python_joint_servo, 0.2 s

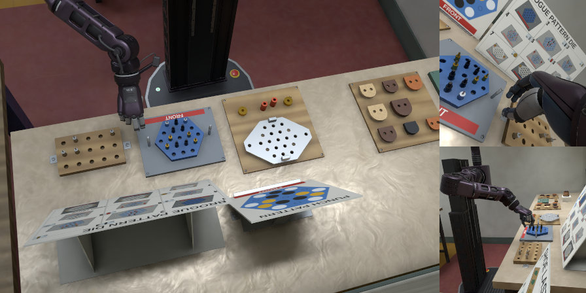R joints 59 90 -81 130 34 -51 70, 412 -328 893, 9 -1 -100, 99 -13 9, 18, tips 12 24 105, 20 55 106, 6 55 106, -8 34 54, -18 34 48. Torso joints 645. Base. Camera 964 -362 1908, -38 20 -90, 29 95 9
arm.servo_j([1.034, 1.565, -1.421, 2.264, 0.599, -0.889, 1.220])
arm.gripper.move(0.018)
arm.move_thumb(0.012, 0.024, 0.105)
arm.move_index(0.020, 0.055, 0.106)
arm.move_middle(0.006, 0.055, 0.106)
arm.move_ring(-0.008, 0.034, 0.054)
arm.move_little(-0.018, 0.034, 0.048)
torso.move(0.645)
base.move(0.000, 0.000, 0.000)

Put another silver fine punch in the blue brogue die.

arm.servo_j([1.016, 1.635, -1.410, 2.133, 0.668, -0.771, 1.152])
arm.gripper.move(0.019)
arm.move_ring(-0.008, 0.034, 0.055)
arm.move_little(-0.018, 0.034, 0.049)
